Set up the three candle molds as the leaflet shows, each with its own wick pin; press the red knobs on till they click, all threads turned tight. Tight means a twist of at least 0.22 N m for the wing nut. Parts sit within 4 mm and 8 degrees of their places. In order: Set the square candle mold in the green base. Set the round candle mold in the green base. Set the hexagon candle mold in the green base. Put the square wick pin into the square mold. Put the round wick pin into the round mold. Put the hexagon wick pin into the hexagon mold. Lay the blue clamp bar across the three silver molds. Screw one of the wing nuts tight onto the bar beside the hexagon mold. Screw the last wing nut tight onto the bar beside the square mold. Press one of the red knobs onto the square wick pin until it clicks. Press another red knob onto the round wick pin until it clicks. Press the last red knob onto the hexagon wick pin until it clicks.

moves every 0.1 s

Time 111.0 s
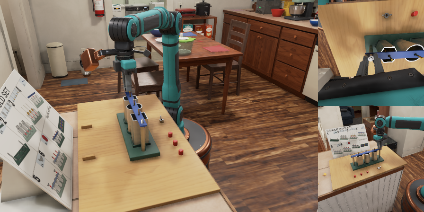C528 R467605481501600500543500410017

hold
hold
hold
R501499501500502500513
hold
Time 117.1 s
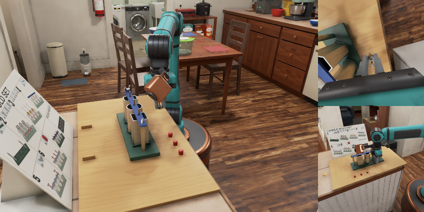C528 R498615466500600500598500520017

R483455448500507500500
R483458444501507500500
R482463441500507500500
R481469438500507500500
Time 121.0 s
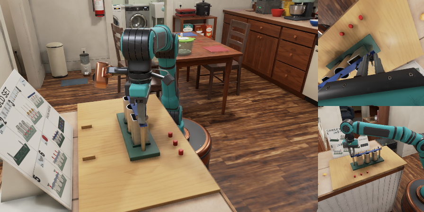C528 R485604420501600500481500402017

R500500502502572500500
R500500502502571500500
R500500502502571500500
R500500502501571500500
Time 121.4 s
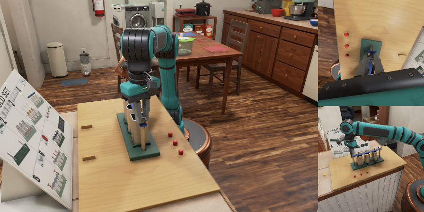C528 R485604420501600500416501445017

R500500502501558500500
R501500502501536500500
hold
hold
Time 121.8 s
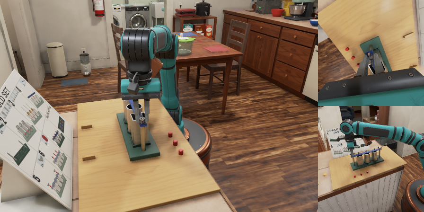C528 R485604420501600500400501493017

hold
hold
R501499501500500500500
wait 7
R501499501500500500513
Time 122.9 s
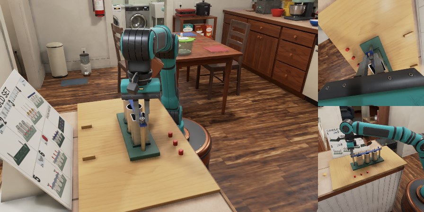C528 R485604420500600500400500494017

hold
hold
hold
R501498501500499500516
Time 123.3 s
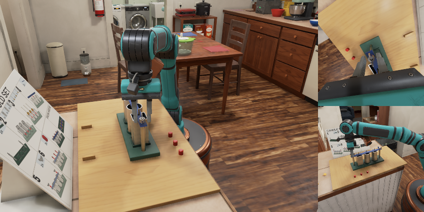C528 R485604420501600500400501494040

R501497502500484500500
R500497502500462499500
R500497503500443499500
R500498502499433499500
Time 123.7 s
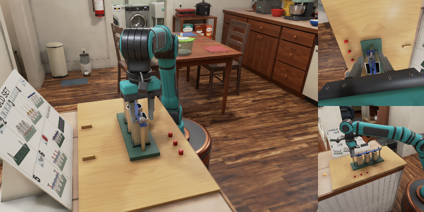C528 R485603420501600501412502453046

R501498501499429500500
R501499501499428500500
R501498501499428500500
R501499501499429500500
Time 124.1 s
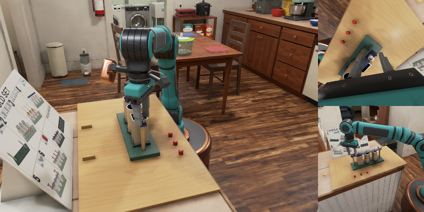C528 R485603420501600501473502404046

R501498501499429500500
R501499501499428500500
R501499501498428500500
R501499502498428499500
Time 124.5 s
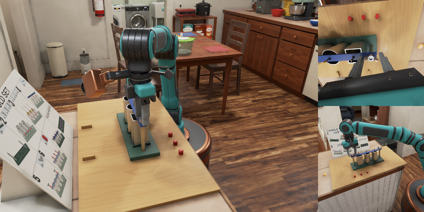C528 R485604420501600501552501414046

R501498502499429499500
R500498501499429499500
R500499501499428500500
R500499501499428499500
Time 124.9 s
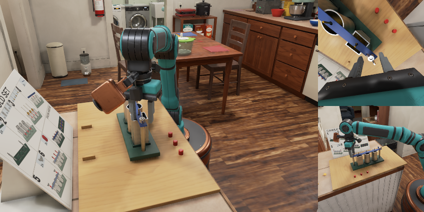C528 R485604420501600501598500479046

R501498502499428499500
R501498501499429499500
R501499501499429499500
R501499501499429499500
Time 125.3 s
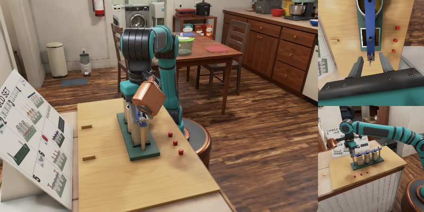C528 R485604420500600501583499556046

R501499501499428499500
R500498501499428499500
R500498501499428499500
R500498501500428499500
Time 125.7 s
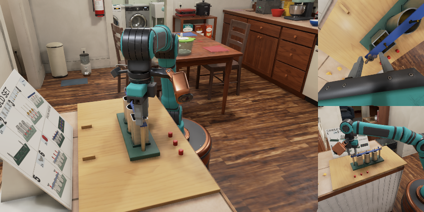C528 R485603420501600500515500599046

R501498501500428499500
R501499501500429499500
R501499501500429499500
R501499501500429500500
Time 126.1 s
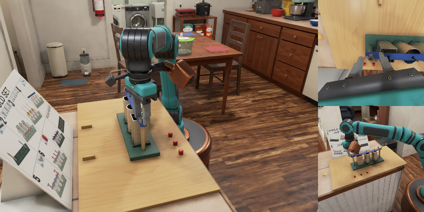C528 R485603420501600501439500579046

R501498501500433500500
R501498501500453500500
R501498501500475500460
R500499501500491500460
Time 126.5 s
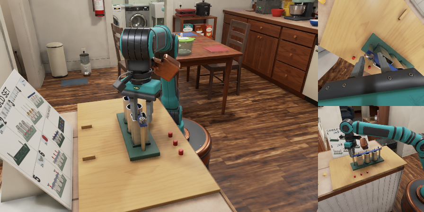C528 R485603420501600501408501539027

R501499501500498500462
hold
R501499501500506500500
R501499501500525501500
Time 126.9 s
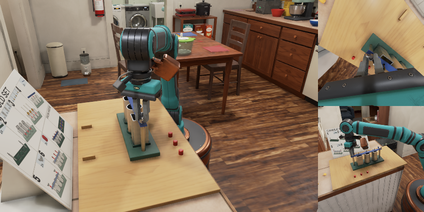C528 R485603420501600501409501541016

R501499501500547501500
R501499501500563501500
R501499501500569500500
R501499501500571500500
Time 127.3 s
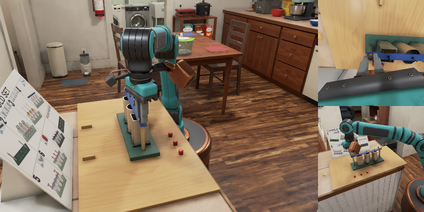C528 R485603420500600501455499589016

R500499502500572500500
R500499502500572500500
R500499502500572500500
R501499502501572501500
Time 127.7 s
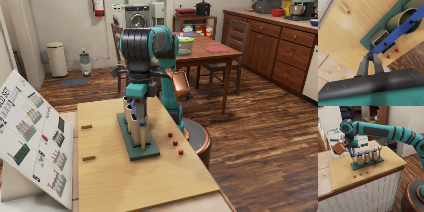C528 R485603420501600500534499594016

R501499502501572501500
R501499502501571501500
R501499502500571501500
R501499502500572501500
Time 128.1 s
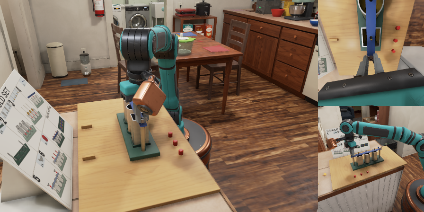C528 R485603420501600500592499540016

R501499502501572501500
R501499502501572501500
R501499502501572501500
R501499502501572501500
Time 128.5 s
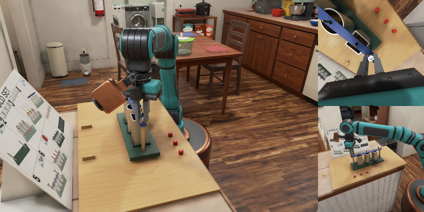C528 R485604420501600500592499460016

R501499502501572501500
R501499502502571501500
R501499502502571501500
R501499502502571500500
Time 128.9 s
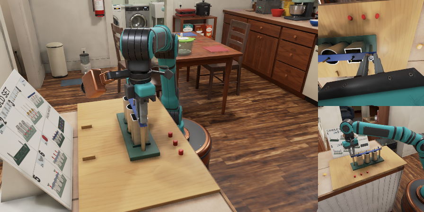C528 R485604420501600500534500406016

R501499502501572500500
R501499502501572500500
R501499502502572500500
R501499502502572500500
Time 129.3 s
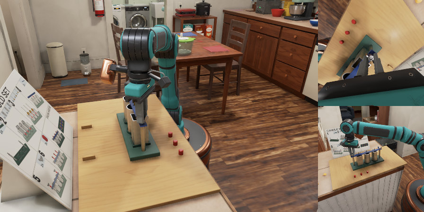C528 R485604420501600500455500411016

R501499502502572500500
R501499502502572500500
R501499502501572500500
R501499502501559500500
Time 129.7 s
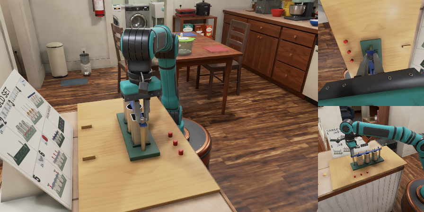C528 R485604420500600500404500471016

R501499502501538500500
hold
hold
hold
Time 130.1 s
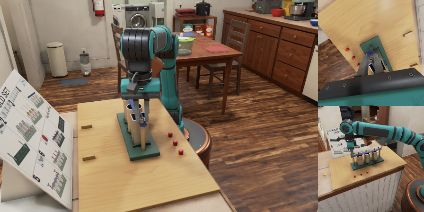C528 R485604420500600501400500495016

hold
R501499501500500500500
hold
hold
hold
R501499501500500500514
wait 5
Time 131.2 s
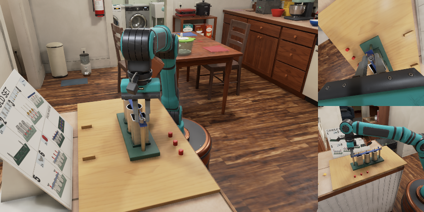C528 R485604420500600501400501495030

R501498501500498500516
R501498502500482500500
R500498502499461499500
R500499502499442499500
